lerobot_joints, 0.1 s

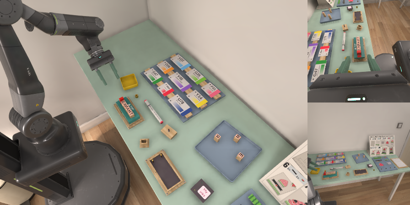R joints -27 28 97 136 -80 129, 413 63 936, 8 -72 -68, -99 -11 0, 52. Torso joints 390. Base. Camera 378 -638 1651, 17 56 -81, 90 -43 -11
{"j1.pos": -27.1, "j2.pos": 28.1, "j3.pos": 96.7, "j4.pos": 136.2, "j5.pos": -79.7, "j6.pos": 128.8, "grip.pos": 47, "t1.pos": 390.3, "forward.pos": 0.0, "left.pos": 0.0, "turn_left.pos": 0.0}

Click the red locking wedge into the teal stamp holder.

{"j1.pos": -29.0, "j2.pos": 27.7, "j3.pos": 94.9, "j4.pos": 137.4, "j5.pos": -82.6, "j6.pos": 128.5, "grip.pos": 47, "t1.pos": 390.3, "forward.pos": 0.0, "left.pos": 0.1, "turn_left.pos": 0.0}
